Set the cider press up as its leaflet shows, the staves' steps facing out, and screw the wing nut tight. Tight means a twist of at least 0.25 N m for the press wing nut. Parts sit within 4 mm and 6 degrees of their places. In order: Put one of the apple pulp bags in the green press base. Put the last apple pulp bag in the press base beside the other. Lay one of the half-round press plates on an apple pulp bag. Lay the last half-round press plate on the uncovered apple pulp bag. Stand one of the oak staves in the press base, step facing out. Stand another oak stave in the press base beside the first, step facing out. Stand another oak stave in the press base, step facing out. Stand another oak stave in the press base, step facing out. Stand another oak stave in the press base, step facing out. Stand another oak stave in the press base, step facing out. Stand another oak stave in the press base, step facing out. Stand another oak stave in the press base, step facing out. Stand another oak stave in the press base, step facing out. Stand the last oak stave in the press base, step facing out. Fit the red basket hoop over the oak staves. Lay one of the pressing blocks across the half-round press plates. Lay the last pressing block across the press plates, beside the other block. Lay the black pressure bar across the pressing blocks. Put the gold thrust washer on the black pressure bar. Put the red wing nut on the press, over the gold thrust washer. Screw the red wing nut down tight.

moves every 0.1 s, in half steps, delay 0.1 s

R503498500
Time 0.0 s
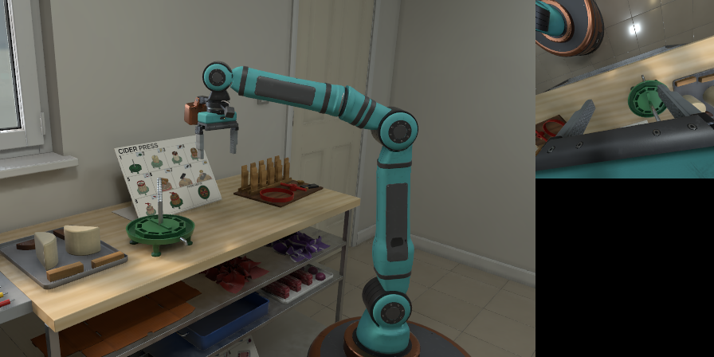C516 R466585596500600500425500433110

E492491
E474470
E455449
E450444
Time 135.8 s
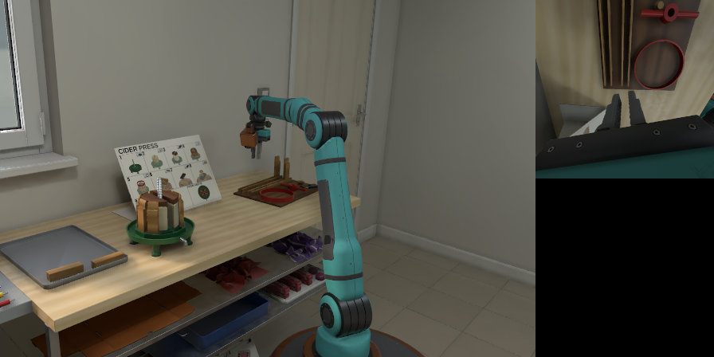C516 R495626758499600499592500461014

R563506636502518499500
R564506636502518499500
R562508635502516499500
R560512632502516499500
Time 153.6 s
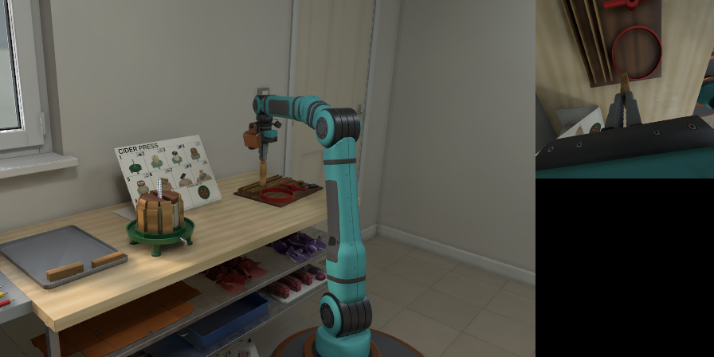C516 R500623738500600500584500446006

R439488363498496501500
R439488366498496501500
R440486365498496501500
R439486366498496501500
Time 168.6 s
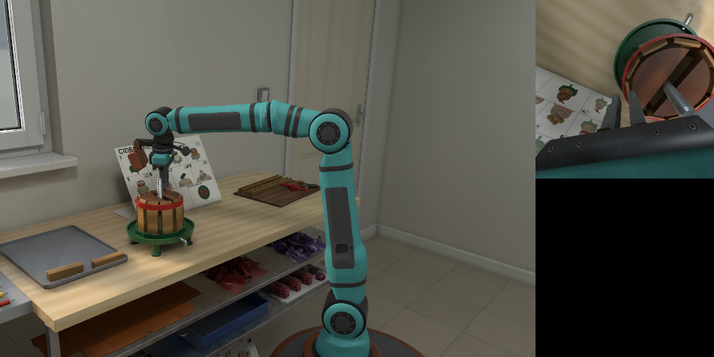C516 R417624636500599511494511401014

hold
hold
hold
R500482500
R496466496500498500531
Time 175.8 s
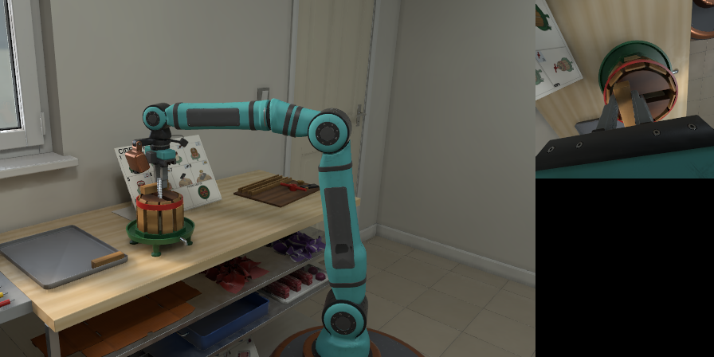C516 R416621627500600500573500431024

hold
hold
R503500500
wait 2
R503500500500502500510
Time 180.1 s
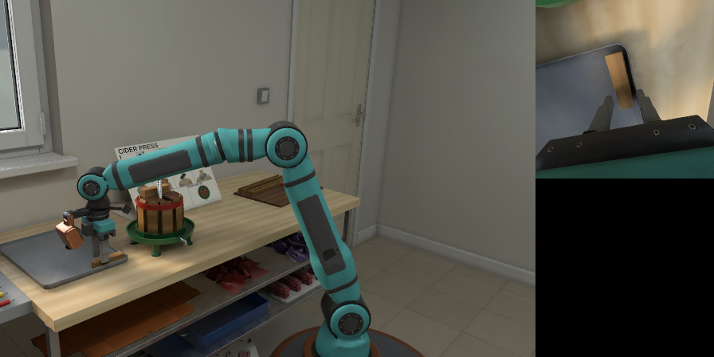C516 R382662571500600500573500432041

R503498500
hold
hold
R503494500
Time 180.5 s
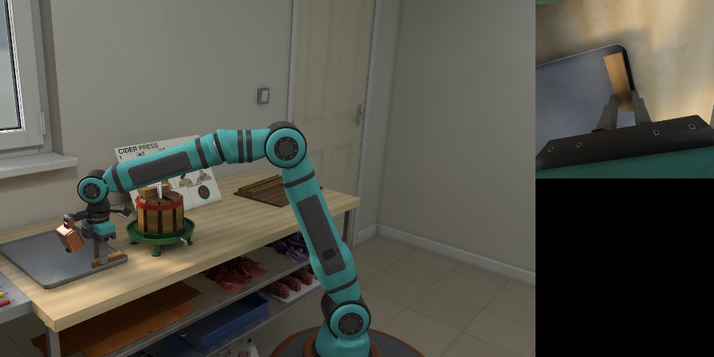C516 R382663571500600500573499432024

R503480500
R506462500
R521436502
R542418504
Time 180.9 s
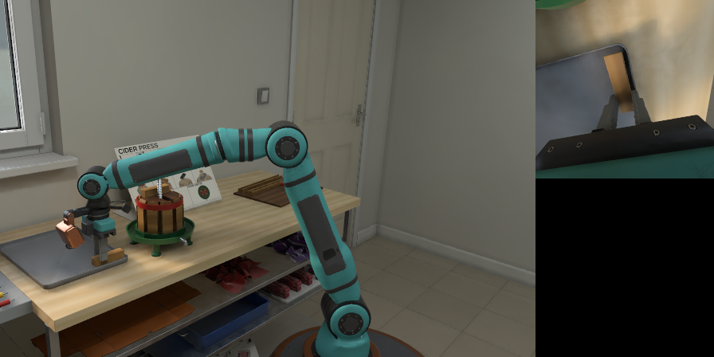C516 R382659571500600500573500432024

R573406508
R599404512
R615408518
R621412524500500500500
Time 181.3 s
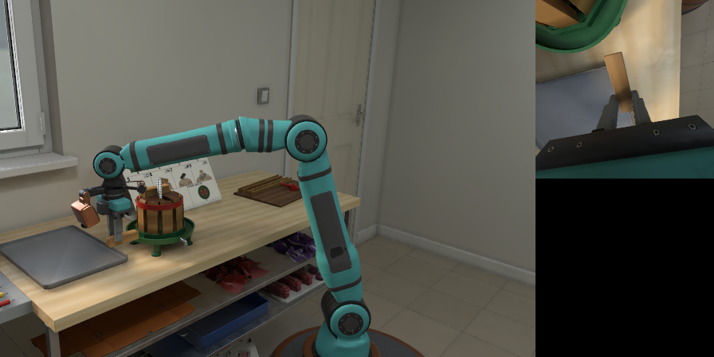C516 R396643573500600500573500432024

R618414535
R610412548
R598410565
R583410581
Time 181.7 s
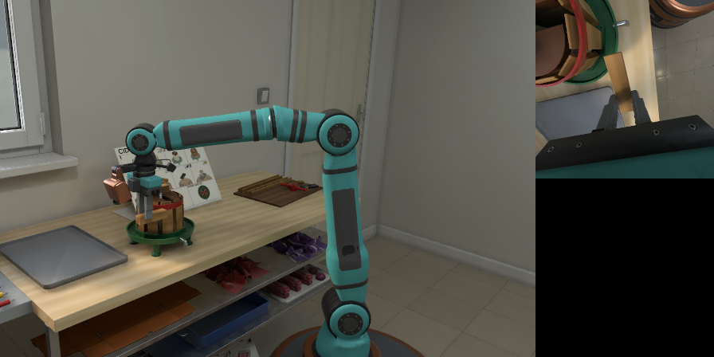C516 R417627580499600499573500432024

R557426594
R529448602501502499500
R493480599
R469504592
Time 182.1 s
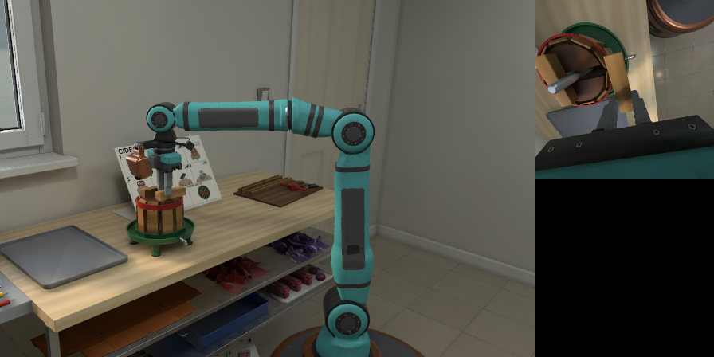C516 R426615596500600499573500432024

R461518570
R467518547
R482510522
hold
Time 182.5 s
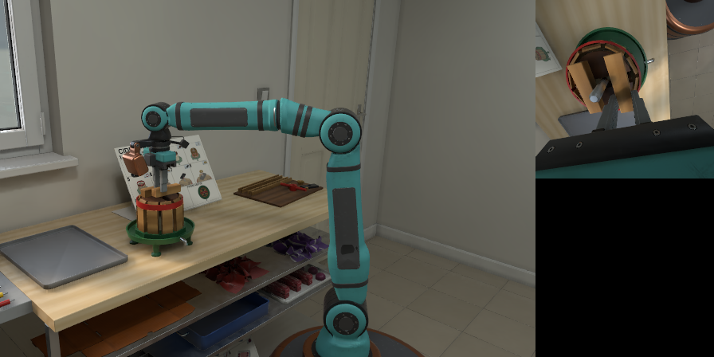C516 R419618608500600500573499431024

R501498501
hold
hold
R497504503
R494510505
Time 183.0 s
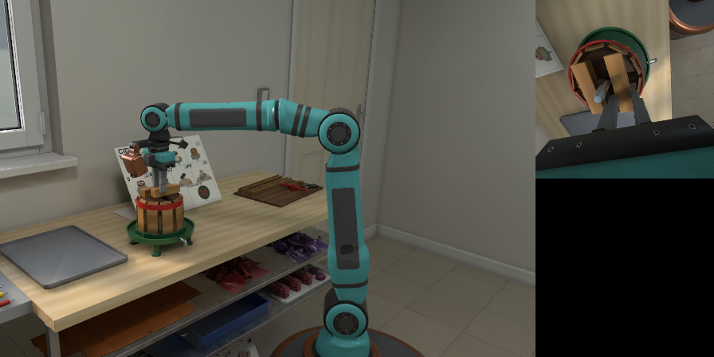C516 R419619609500600500573500431024

R494516505
R500516503
R503510500
hold
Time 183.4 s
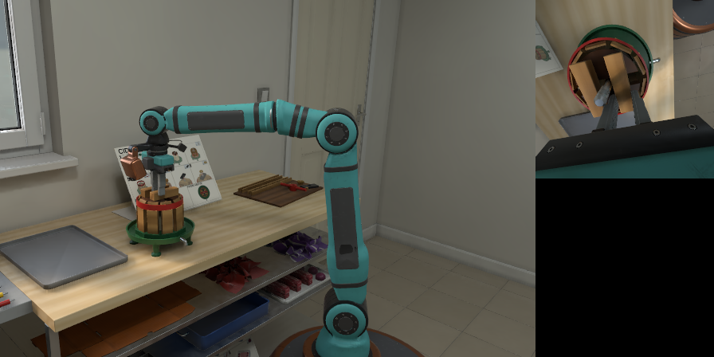C516 R418622610500600500573500431024

hold
R503498500499500501500
hold
hold
R503498500500500500510
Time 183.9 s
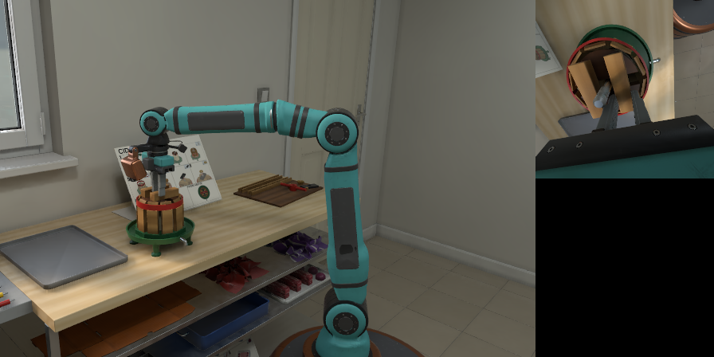C516 R418622610500600500573500431024

R503498500500500500508
hold
hold
R503494500
R503484500
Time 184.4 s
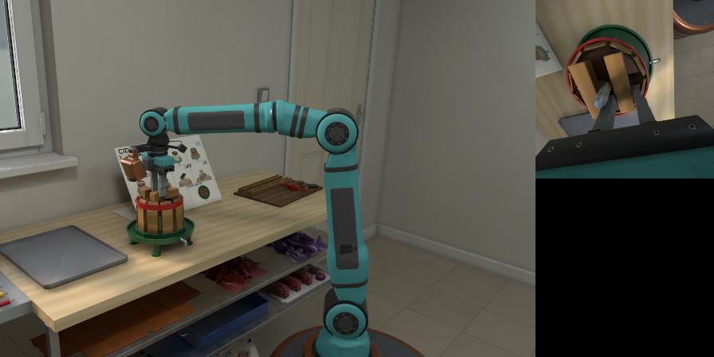C516 R418622610500600500573500431032

R503468500
R503452500
R503442500501500501520
R506432503
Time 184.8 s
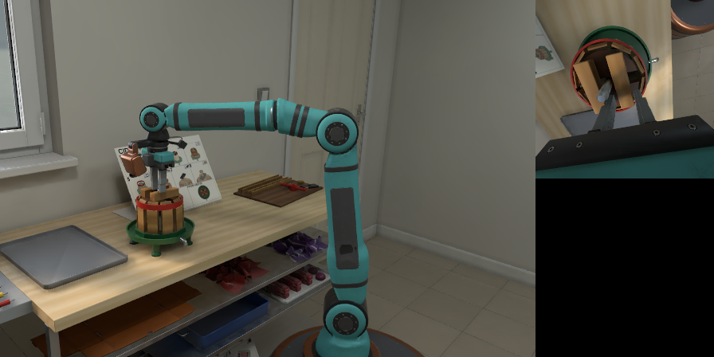C516 R418618610500600500573500431032

R510422507500502500500
R522406523
R534394539
R555404566500502500500
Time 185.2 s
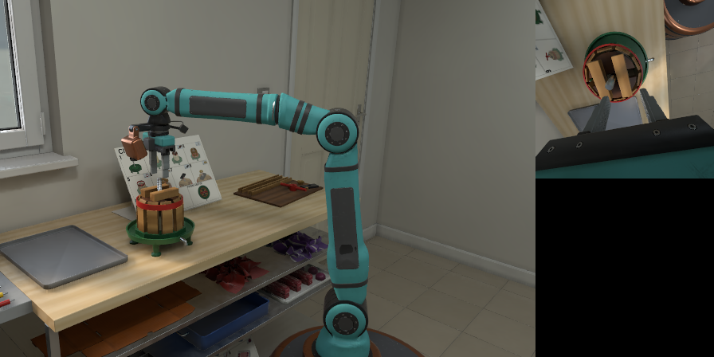C516 R420602612500600500572500431052

R573426585500504500500
R587464602500506500500
R592492608500506500500
R593520610500506500500
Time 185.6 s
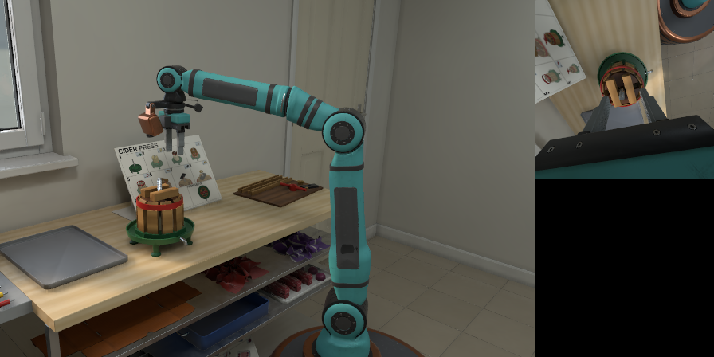C516 R431590625499600499571500429052

R593534611501506499500
R594542610503506500500
R592544609
R592544610501504499500
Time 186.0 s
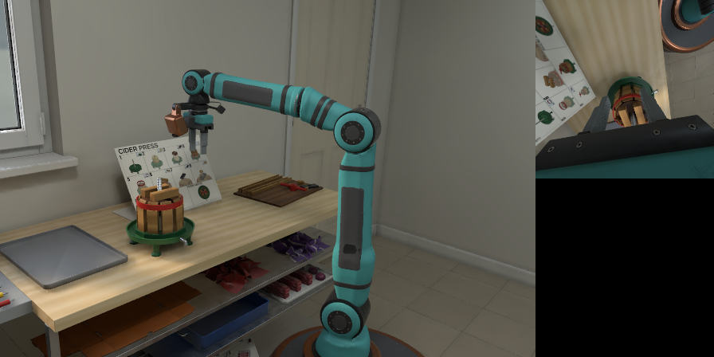C516 R447595646499600499568500427052

R591546611501506499500
R592546610501506499500
R593546609503506500500
R592544607503506500500
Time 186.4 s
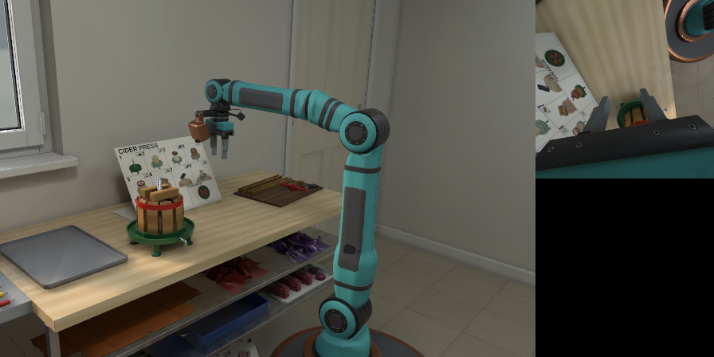C516 R463604666499600499566499425052

R592546608
R592546608501504498500
R591548609501506498500
R592546609
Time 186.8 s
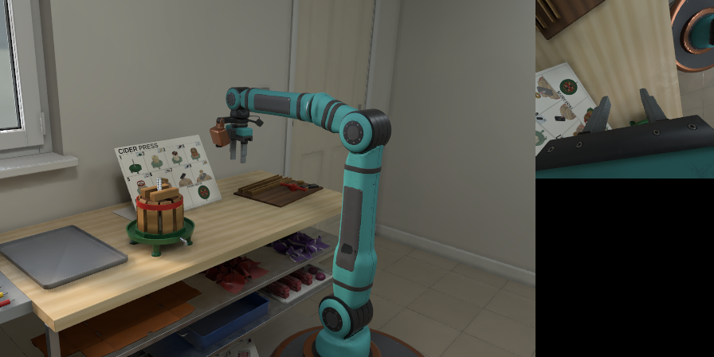C516 R479612685499600499564500423052

R591548610503506497500
R591546610502506497500
R592546610501506498500
R590546609503506500500
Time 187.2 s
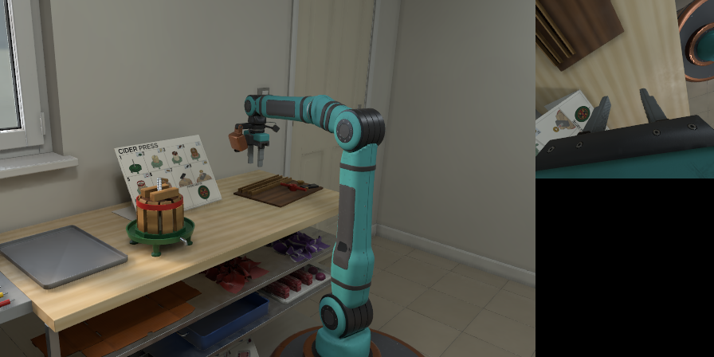C516 R496620706499600499561499420052

R592546608
R590546608501504498500
R589546609501506498500
R590548608501506498500
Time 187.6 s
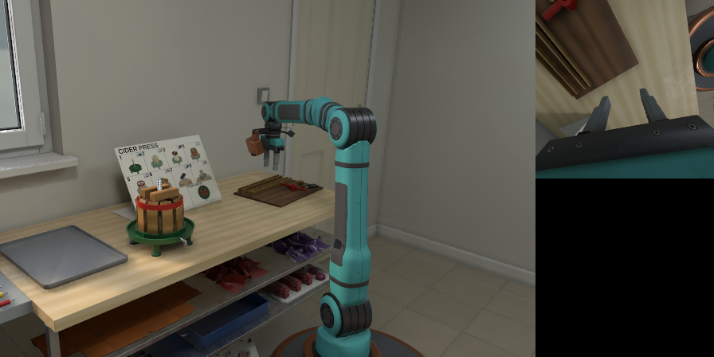C516 R512628725499600499558500419052

R591546607501506498500
R591546608501504498500
R591548609501506498500
R590548610
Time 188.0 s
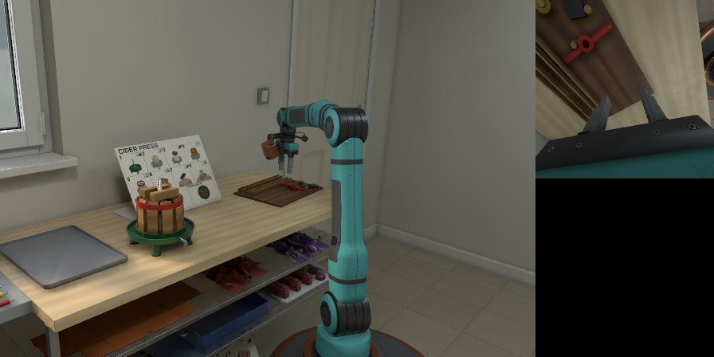C516 R528637745499600499555499417052

R590548608503506499500
R589548606
R588550605504506498500
R580550596
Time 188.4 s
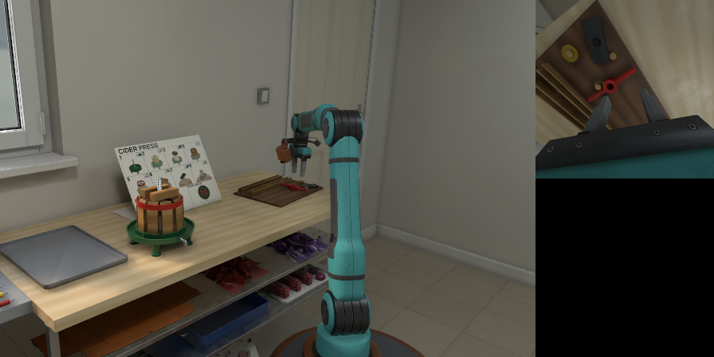C516 R545646766499600499552500415052

R569548584501504498500
R549540559
R532532537501502498500
R514518515
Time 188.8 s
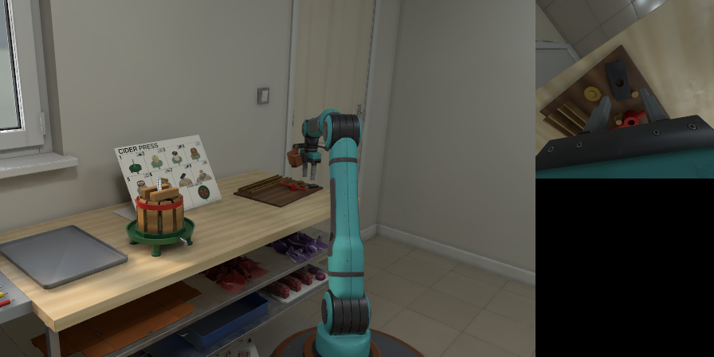C516 R557655781499600499550500414052

hold
hold
hold
hold
hold
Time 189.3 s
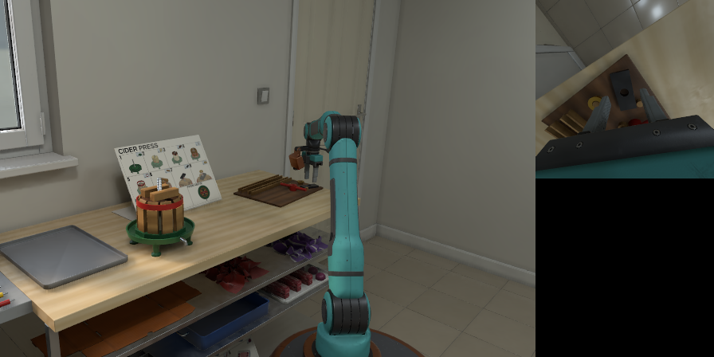C516 R559657784500600500550500413052

R498498496
hold
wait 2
R498504496
R497514498500502500500
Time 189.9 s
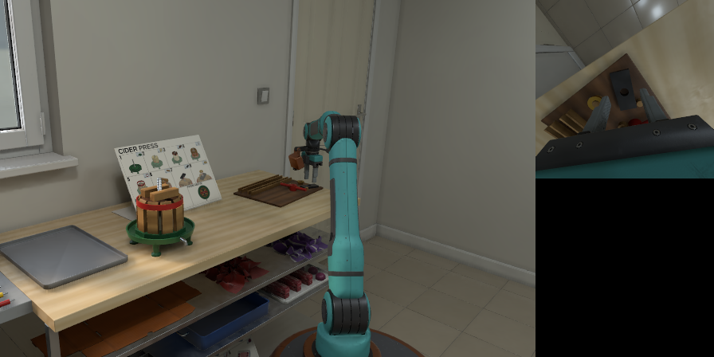C516 R559657784500600500550500413052

R497524498
R498528499
R499526497
R499520497
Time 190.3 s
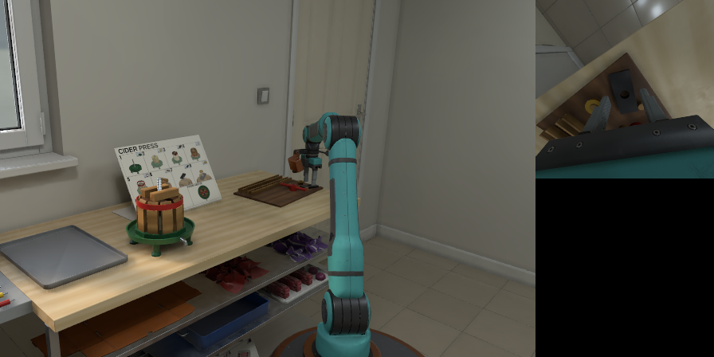C516 R559661784500600499549500413052

R499512497
R499504497500500500460
R499498497500500500460
R499496497500500500460
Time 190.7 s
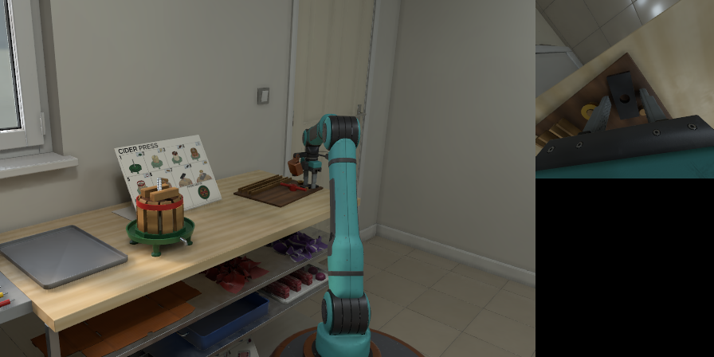C516 R558665784500600499549500413042

R501496498502500501490
R501494498502500501490
R501480498500500500490
R498462495
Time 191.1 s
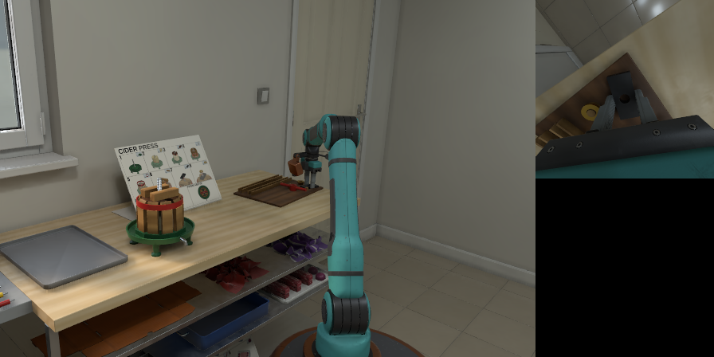C516 R559665784500600500549500413036

R488444484500502500500
R474432469500506500500
R450428442500512500500
R431430417500518500500
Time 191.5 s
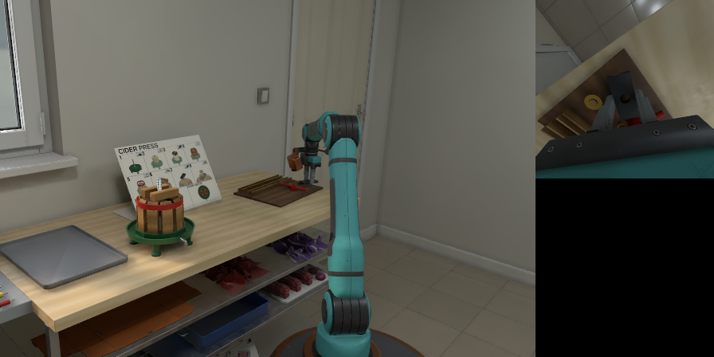C516 R557657781500600499548500412036

R417438399500522500500
R411446391500524500500
R406452389500524500500
R404456388500524500500
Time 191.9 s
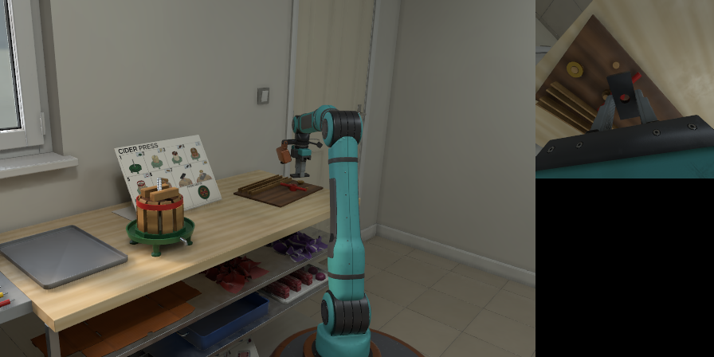C516 R543646765500600500536500407036

R404458386499524502500
R405460386499524502500
R406462385499524502500
R405462385500524502500
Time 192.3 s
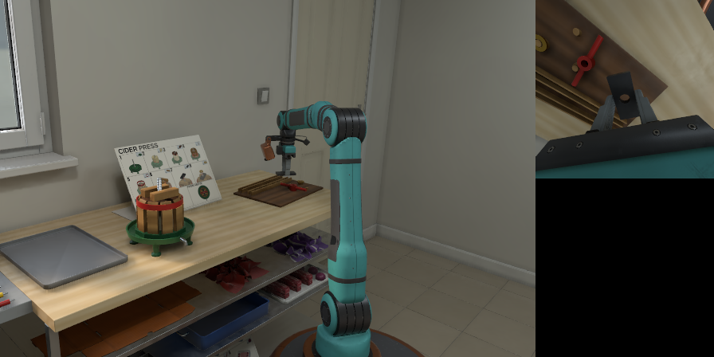C516 R525639745500600500522500402036

R403462385500524502500
R403460385500526502500
R405460386500526500500
R405460386500524500500
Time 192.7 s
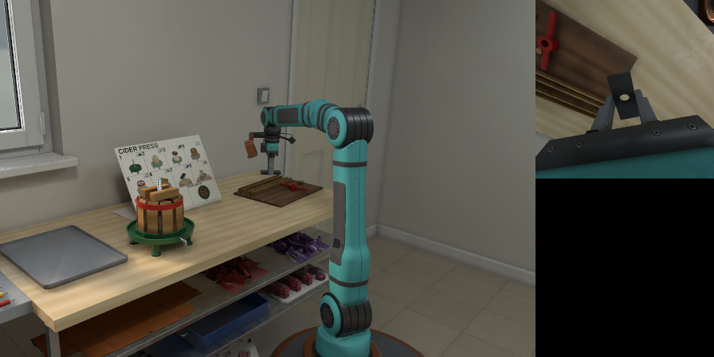C516 R508632724500600500506500400036

R404462386498524502500
R404462386498524502500
R405460387498524502500
R404460387500524502500
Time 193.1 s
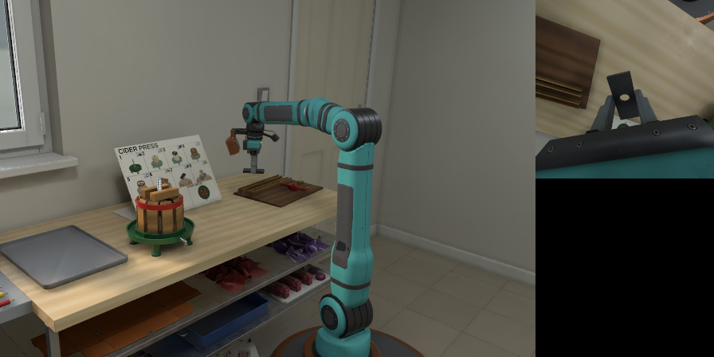C516 R488625701500600500488500401036

R404460386498526502500
R403462385498526500500
R403462386498524500500
R404462387500524500500
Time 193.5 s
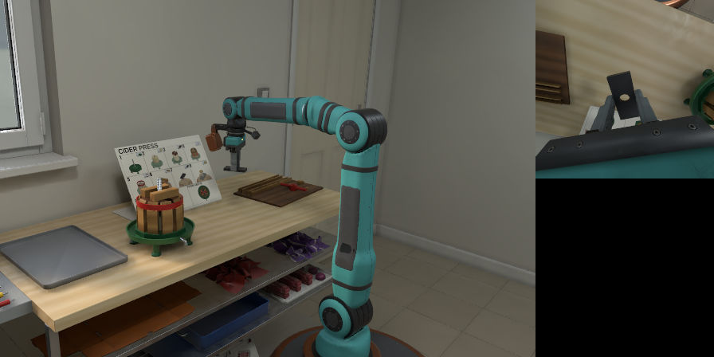C516 R473619683500600500474500403036

R405460387499524502500
R406462387499524503500
R404462387499524503500
R405462387498526501500
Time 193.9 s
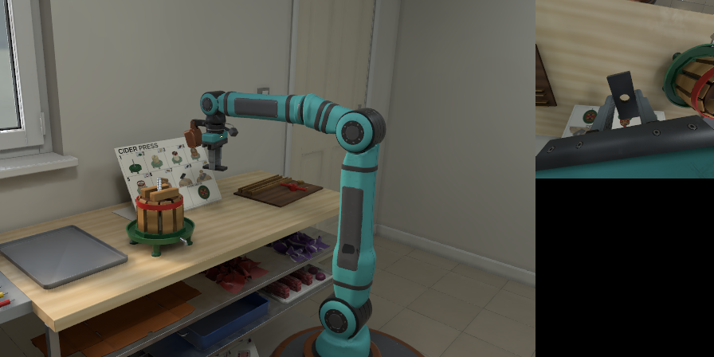C516 R453612660500600501458501409036

R403462387498526501500
R403464386498524501500
R403468388498524501500
R406474387498524501500
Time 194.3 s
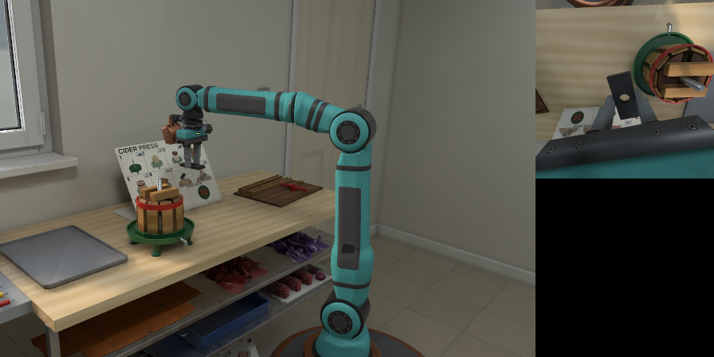C516 R438606642500600501446501416036

R412488395498524501500
R423500408498520501500
R445514436498514501500
R469520461498508501500
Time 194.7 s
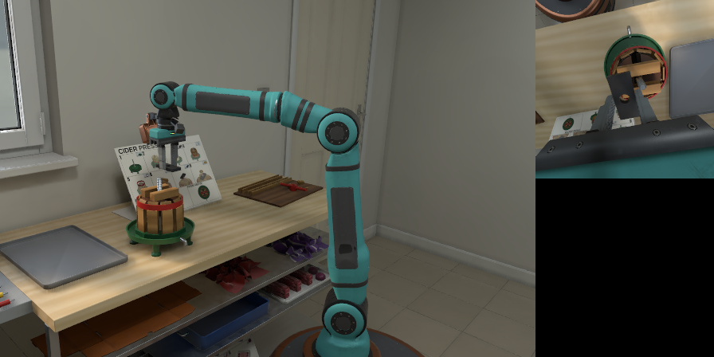C516 R420604621500600501433500425036

R488516484
R497506494500502500500
hold
hold
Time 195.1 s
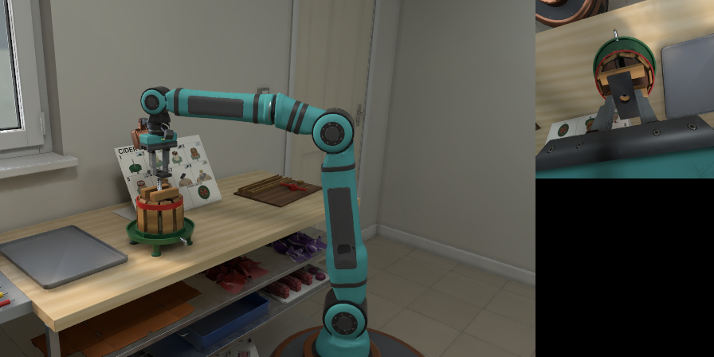C516 R417607618500600500432500427036

hold
hold
R504496502
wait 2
R506496500
